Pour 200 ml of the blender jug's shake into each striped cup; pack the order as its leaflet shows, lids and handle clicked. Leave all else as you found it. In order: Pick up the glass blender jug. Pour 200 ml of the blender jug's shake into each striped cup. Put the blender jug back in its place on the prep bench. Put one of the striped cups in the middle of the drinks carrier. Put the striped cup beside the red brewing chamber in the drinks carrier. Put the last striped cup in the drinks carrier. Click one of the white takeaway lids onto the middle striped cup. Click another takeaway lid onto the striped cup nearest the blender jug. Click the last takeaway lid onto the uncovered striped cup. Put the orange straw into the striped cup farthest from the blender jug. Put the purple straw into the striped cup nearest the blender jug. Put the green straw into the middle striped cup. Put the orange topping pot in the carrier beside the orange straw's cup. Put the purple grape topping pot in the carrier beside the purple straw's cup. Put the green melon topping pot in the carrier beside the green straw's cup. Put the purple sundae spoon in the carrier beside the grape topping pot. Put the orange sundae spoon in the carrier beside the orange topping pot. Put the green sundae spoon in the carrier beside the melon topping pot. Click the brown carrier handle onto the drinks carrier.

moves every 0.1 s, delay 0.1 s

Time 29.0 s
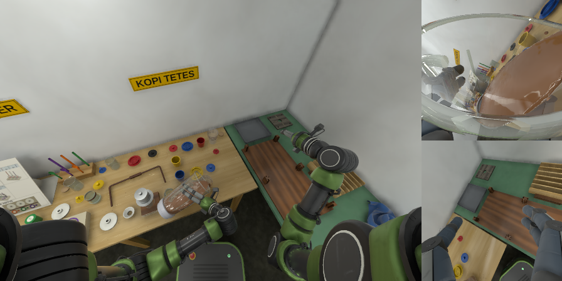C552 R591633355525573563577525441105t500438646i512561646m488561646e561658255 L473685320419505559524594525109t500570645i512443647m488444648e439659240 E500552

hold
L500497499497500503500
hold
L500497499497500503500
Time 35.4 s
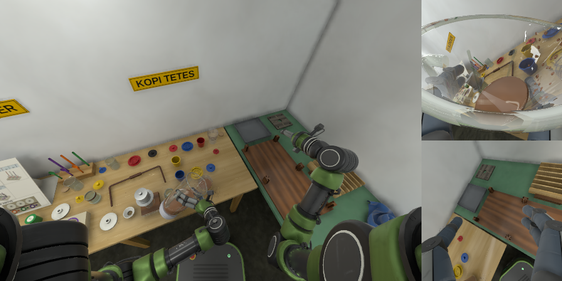C552 R591633355525573563577525441105t500438646i512561646m488561646e561658255 L470682316421509560544577546109t500570645i512443647m488444648e430657236 E500552

hold
hold
L500496499497501503500
L501496499495501505500
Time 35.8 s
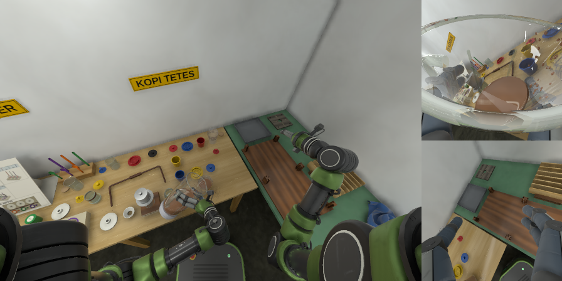C552 R591633355525573563577525441105t500438646i512561646m488561646e561658255 L470682316421509560544577546109t500570645i512443647m488444648e430657236 E500552

L502497500493501507500
L503500501493500507500
L504502502493500507500
L504503502494500507500
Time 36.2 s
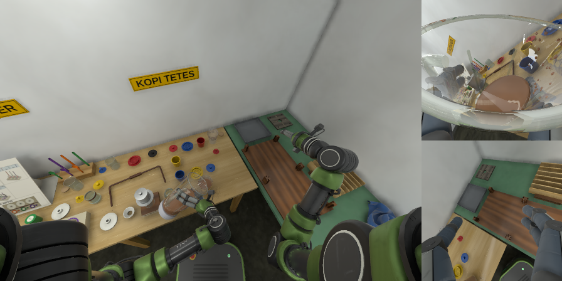C552 R591633355525573563577525441105t500438646i512561646m488561646e562658255 L471682317421508561540582541109t500570645i512443647m488444648e432658236 E500552

L503504502494500507500
L503504501494500507500
L503504501494500506500
L503503501494500506500
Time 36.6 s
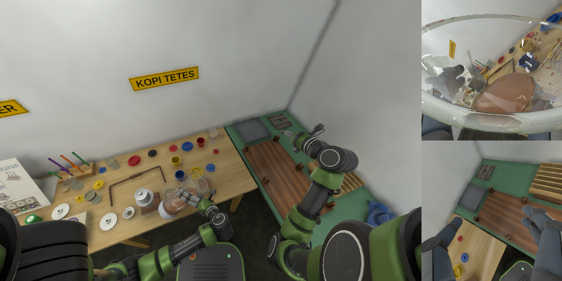C552 R591633355525573563577525441105t500438646i512561646m488561646e561658255 L472684318420507560535586536109t500570645i512443647m488444648e434658238 E500552

L502502501495500505500
L501502501495500505500
hold
hold
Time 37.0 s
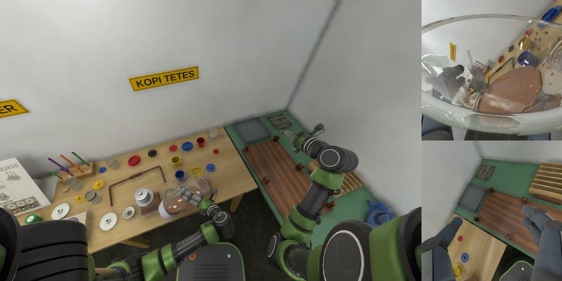C552 R591633355525573563577525441105t500438646i512561646m488561646e561658255 L473686318420507560532589533109t500570645i512443648m488444648e436658238 E500552

L500498499
hold
hold
hold
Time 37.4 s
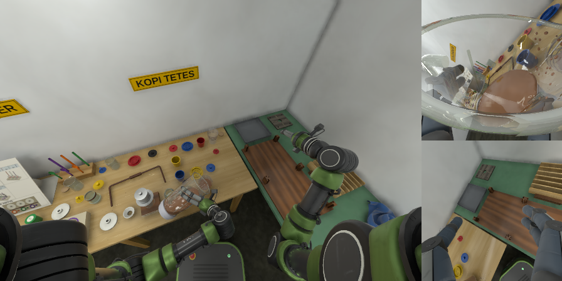C552 R591633355525573563577525441105t500438646i512561646m488561646e561658255 L473686319420507560531590532109t500570645i512443648m488444648e436658238 E500552

hold
hold
hold
hold
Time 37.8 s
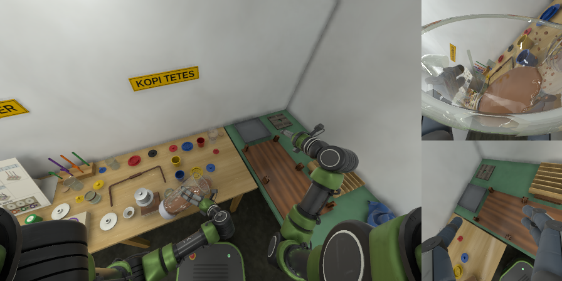C552 R591633355525573563577525441105t500438646i512561646m488561646e561658255 L473686319420507560531589532109t500570645i512443648m488444648e436658238 E500552

hold
hold
hold
hold
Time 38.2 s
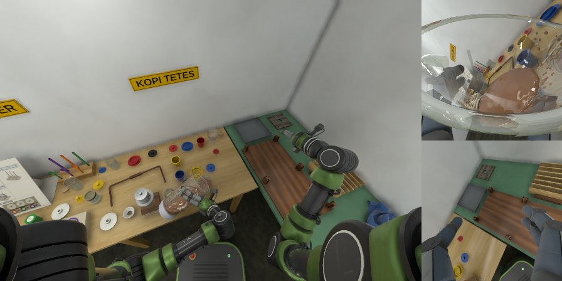C552 R591633355525573563577525441105t500438646i512561646m488561646e561658255 L473686319420507560531589532109t500570645i512443648m488444648e436658238 E500552

hold
hold
hold
hold
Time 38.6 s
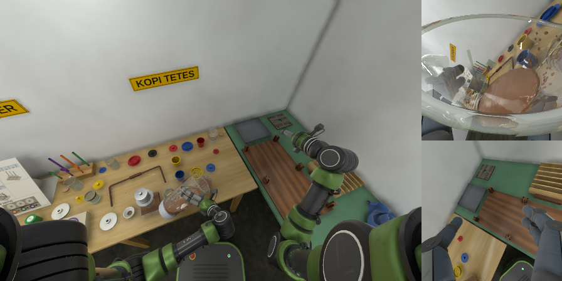C552 R591633355525573563577525441105t500438646i512561646m488561646e561658255 L473686319420507560531589532109t500570645i512443648m488444648e436658238 E500552

hold
hold
L500497499498500503500
L500497499498500504500
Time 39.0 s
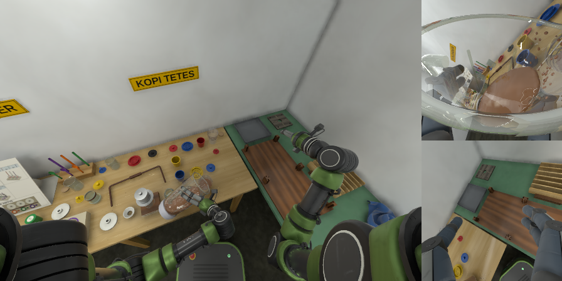C552 R591633355525573563577525441105t500438646i512561646m488561646e561658255 L473686319420507560531589532109t500570645i512443648m488444648e436658239 E500552

L501497499497500505500
L501497499495500505500
L501496500494500506500
L501495500494500506500
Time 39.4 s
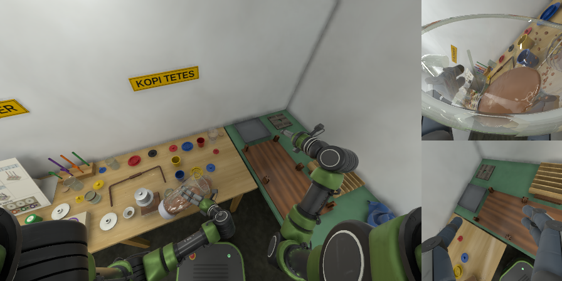C552 R591633355525573563577525441105t500438646i512561646m488561646e561658255 L473686319420506560529591529109t500570645i512443648m488444648e437659239 E500552

L501494500495500506500
L501495500495500506500
hold
L500496499
